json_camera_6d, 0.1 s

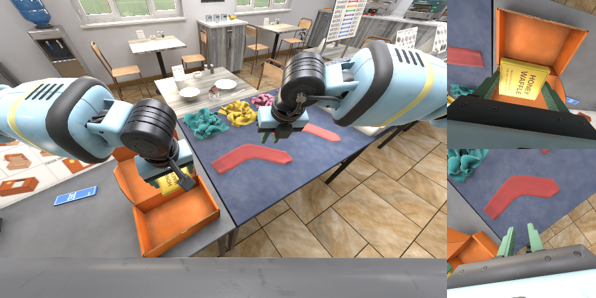R 141 -31 457, -1 44 90, 100 -3 2, 26. L -140 76 419, -11 52 84, -87 36 -34, 84. Base. Head 0 48. Camera 564, 0 -67 -74
{"right": {"position": [0.141, -0.031, 0.457], "rotation": [-0.034, -0.899, 0.437, 0.999, -0.028, 0.020], "gripper": 0.026}, "left": {"position": [-0.140, 0.076, 0.419], "rotation": [0.481, 0.772, -0.416, -0.870, 0.361, -0.337], "gripper": 0.084}, "base": [0.000, 0.000, 0.000], "head": [0.001, 0.837]}

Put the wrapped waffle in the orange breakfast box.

{"right": {"position": [0.141, -0.031, 0.457], "rotation": [-0.034, -0.899, 0.437, 0.999, -0.028, 0.020], "gripper": 0.026}, "left": {"position": [-0.124, 0.127, 0.452], "rotation": [0.496, 0.765, -0.410, -0.861, 0.372, -0.347], "gripper": 0.081}, "base": [0.000, 0.000, 0.000], "head": [0.003, 0.835]}
